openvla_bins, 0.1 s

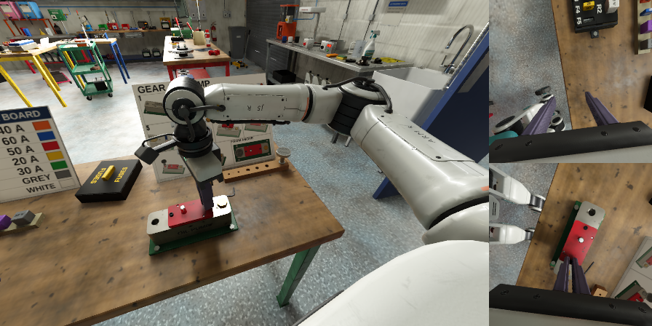R -94 98 458, 0 76 65, -54 -54 64, 8. L -409 219 264, 0 76 65, -30 -62 73, 74. Base. Camera 460, 0 -76 -65

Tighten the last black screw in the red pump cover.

128 128 128 128 160 155 0 128 128 128 128 128 128 147 128 128 128
